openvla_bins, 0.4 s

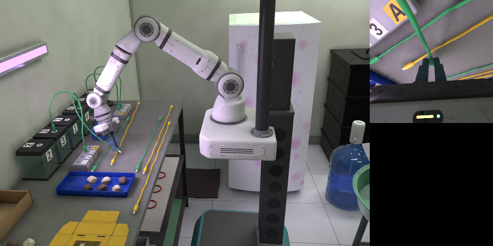R -303 107 1465, 32 93 21, 55 -36 76, 11. Base. Camera 1518, -5 -91 -41

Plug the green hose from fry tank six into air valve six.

128 79 183 142 78 137 0 128 128 128
